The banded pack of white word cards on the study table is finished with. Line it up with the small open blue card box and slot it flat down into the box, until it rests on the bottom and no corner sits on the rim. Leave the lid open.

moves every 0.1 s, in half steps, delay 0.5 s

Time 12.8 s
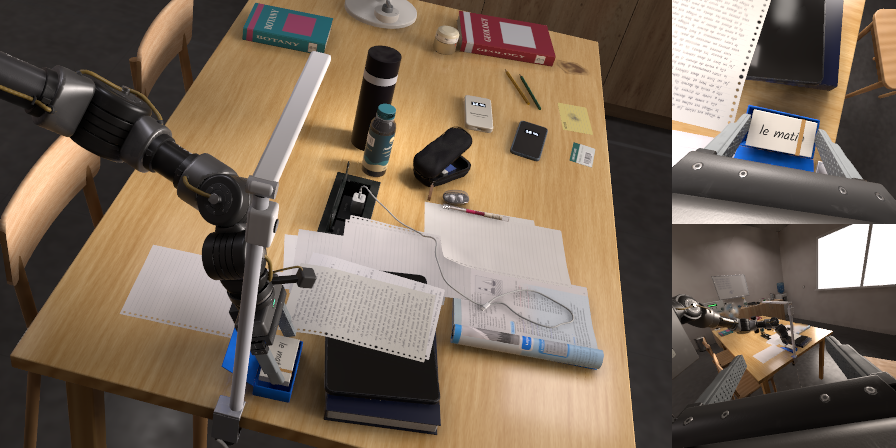C539 R361644353579507560561489421110e254672327 L517755466543590494485500401089e441684513

hold
hold
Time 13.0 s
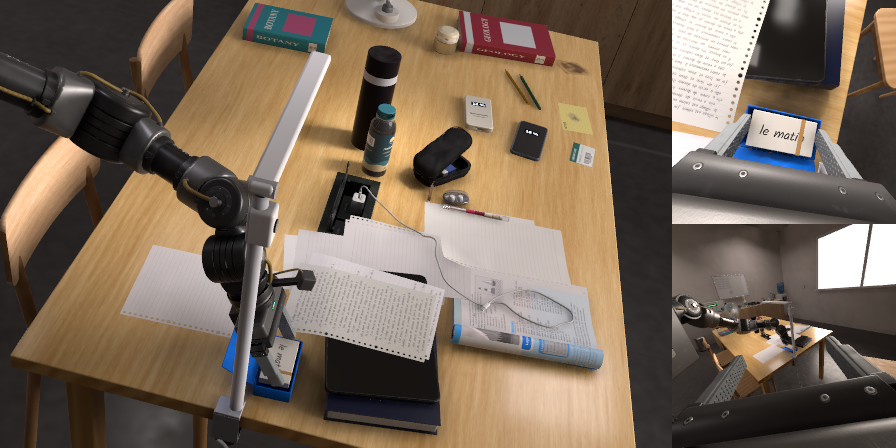C539 R361644353579507560561489421110e254672327 L517756466543590494485501401089e441684512

L500500500498500500510
L500500500498500500506
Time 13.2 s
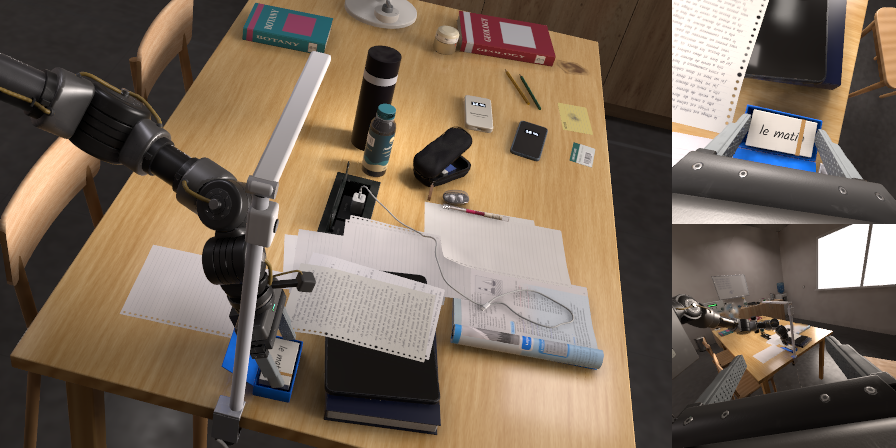C539 R361644353579507560561489421110e254672327 L517757466543590494485501401089e441685512

L500500502500500500500
hold
L499492502
L500478506e498498509
